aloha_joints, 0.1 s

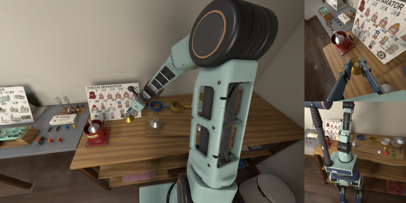R joints 11 22 25 122 50 27 80, 483 228 240, 21 54 -81, 93 -38 -1, 27. Torso joints 417. Base. Camera 3 126 760, 74 -8 -67, -11 -99 0
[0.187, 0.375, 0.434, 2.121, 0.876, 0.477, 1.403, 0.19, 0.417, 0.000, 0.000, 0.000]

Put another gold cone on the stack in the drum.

[0.045, 0.386, 0.424, 2.069, 0.842, 0.424, 1.553, 0.15, 0.418, 0.000, 0.000, 0.000]
